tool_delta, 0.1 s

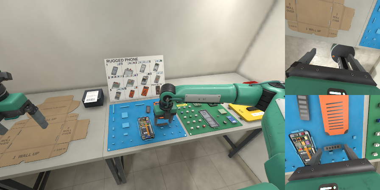R 116 523 405, 0 100 0, 98 0 18, 76. L -390 313 222, 0 100 0, 98 0 19, 110. Base. Camera 550, 0 62 78, 100 0 0

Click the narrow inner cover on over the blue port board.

R500500500500500500500 L500500500500500500500 B500500500
